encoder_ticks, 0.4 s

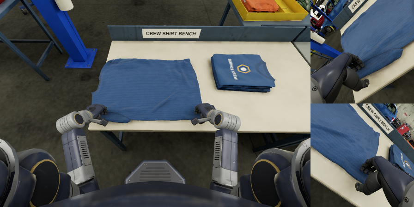R joints 14 -14 0 111 13 -62 -21, 391 -234 25, 0 0 -100, 100 9 0, 40, tips 15 19 124, 21 74 125, 4 74 125, -13 75 121, -27 77 109. L joints 14 -12 9 110 20 -66 -31, 385 277 28, 0 0 -100, -100 9 0, 40, tips 15 -20 124, 21 -75 125, 4 -74 125, -12 -75 122, -28 -77 109. Torso joints 641. Base. Head 0 60. Camera 98 0 685, 50 0 -87, 0 -100 0
2205,1891,2049,3313,2192,1339,1806,40,15,19,124,21,74,125,4,74,125,-13,75,121,-27,77,109,2209,1914,2154,3303,2272,1295,1700,40,15,-20,124,21,-75,125,4,-74,125,-12,-75,122,-28,-77,109,641,0,0,2048,2047,2733

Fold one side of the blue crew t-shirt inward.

2205,1887,2049,3300,2194,1354,1802,40,15,19,124,21,74,125,4,74,125,-13,75,121,-27,77,109,2209,1912,2155,3297,2274,1301,1697,40,15,-19,124,21,-75,125,4,-75,125,-12,-75,122,-28,-77,109,641,0,0,2048,2047,2732
